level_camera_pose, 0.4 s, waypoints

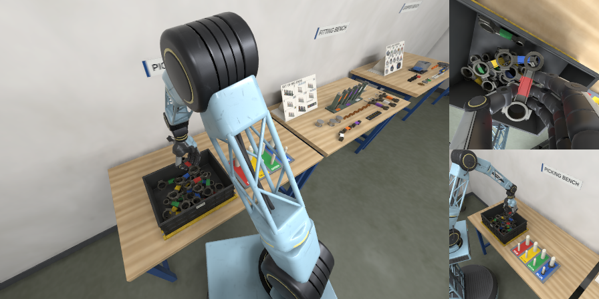R -188 695 536, 4 100 -8, 57 4 82, 19, tips 0 -23 175, 30 25 177, 0 19 178, -30 15 178. Base. Camera 1669, 0 73 68, 100 0 0
R453674384504600492557504582019t500500500i500500500m500500500r500500500 B500500500

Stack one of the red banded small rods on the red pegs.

R465673388505600495521504598005t500524490i500488496m500484494r500486495
